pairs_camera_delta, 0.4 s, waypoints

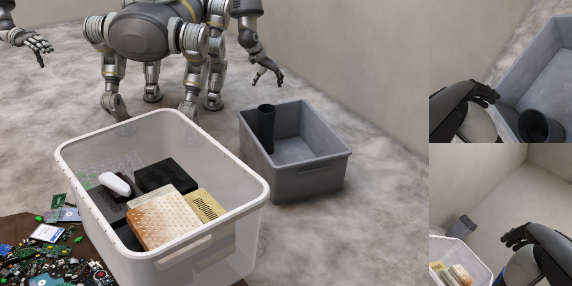R -548 -279 1544, 58 82 0, 53 -37 -76, 81, tips 12 -11 103, 18 89 104, 3 90 105, -11 90 102, -23 85 87. L 198 -221 1787, -10 80 59, -99 -1 -16, 81, tips 12 11 103, 17 -89 104, 4 -90 105, -11 -90 102, -23 -88 86. Camera 1151, -3 -82 -57

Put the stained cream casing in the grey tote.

R: position x=+0 y=+0 z=+0 rotation rx=+0.2 ry=+0.0 rz=+0.0 grip=-1 thumb thumb_x=+0 thumb_y=-1 thumb_z=+0 index index_x=+0 index_y=-1 index_z=+0 middle middle_x=+0 middle_y=+0 middle_z=+0 ring ring_x=+0 ring_y=+0 ring_z=+0 little little_x=+0 little_y=+3 little_z=-2 | L: position x=-61 y=-54 z=-139 rotation rx=+3.9 ry=+15.3 rz=+20.3 thumb thumb_x=+0 thumb_y=+1 thumb_z=+0 index index_x=+0 index_y=+0 index_z=+0 middle middle_x=+0 middle_y=+0 middle_z=+0 ring ring_x=+0 ring_y=+0 ring_z=+0 little little_x=+0 little_y=+0 little_z=+1
